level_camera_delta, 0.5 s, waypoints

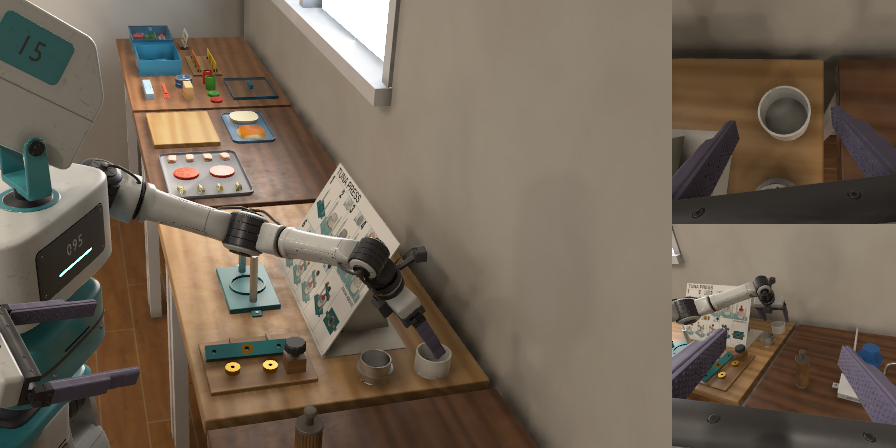R -266 671 919, 75 23 62, 59 21 -78, 128. L 241 970 1405, 50 83 25, 45 0 -89, 106. Base. Camera 1926, 3 46 89, 100 -6 0

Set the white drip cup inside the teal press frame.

L530565516500500500487 B500500500
